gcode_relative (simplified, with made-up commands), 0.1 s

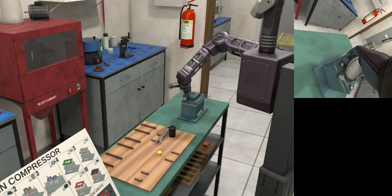R 523 -91 111, -14 -12 -98, 70 -71 -1, 9, tips 15 24 91, 15 55 92, 6 37 62, -8 33 55, -18 33 50. Base. Camera -451 1106 775, 67 -63 -39, -68 -73 0

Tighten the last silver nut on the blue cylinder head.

G91 G1 X0.0 Y0.0 Z0.0 A0.2 B0.2 C6.7 S9.1
